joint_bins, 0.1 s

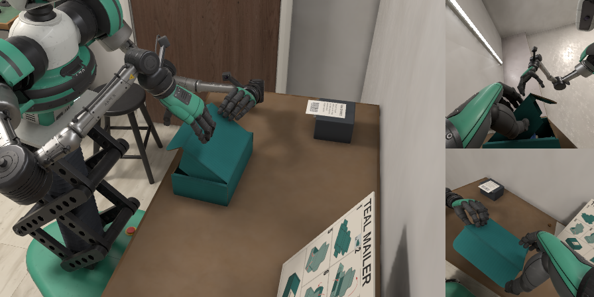R joints 80 45 -56 116 71 -90 58, 474 -79 202, -22 19 -96, 97 17 -18, 84, tips 15 -2 124, 21 96 125, 4 97 125, -13 97 121, -28 97 106. L joints 36 15 -4 67 122 -93 -62, 498 98 121, -28 -91 -30, -28 38 -88, 32, tips 15 -24 124, 21 -73 126, 4 -71 125, -13 -66 122, -27 -68 110. Torso joints 228. Base. Camera 870 -901 861, -27 73 -63, 94 33 -2

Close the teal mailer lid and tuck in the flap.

129 119 121 127 121 129 136 220 128 128 128 128 127 128 128 128 128 128 127 128 128 128 128 128 128 128 129 128 128 128 82 128 128 128 128 128 128 128 128 128 128 128 128 128 128 128 128 128 128 128
